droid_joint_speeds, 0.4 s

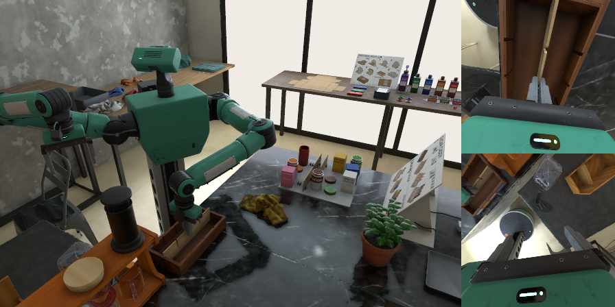R joints 6 114 21 117 -55 102 -147, 383 -429 356, 0 0 -100, 0 -100 0, 110. L joints 94 0 -101 84 -85 80 22, 537 -133 56, 0 0 -100, 87 49 0, 3. Torso joints 668. Base. Camera 1383 -400 863, -77 41 -49, 49 87 -3

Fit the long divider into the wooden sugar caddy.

[0.00, 0.00, 0.00, 0.00, 0.00, 0.00, 0.00, 0.00, 0.00, -0.01, 0.00, -0.01, 0.00, 0.00, 0.00, 0.86, 0.000, 0.000, 0.000, 0.000]
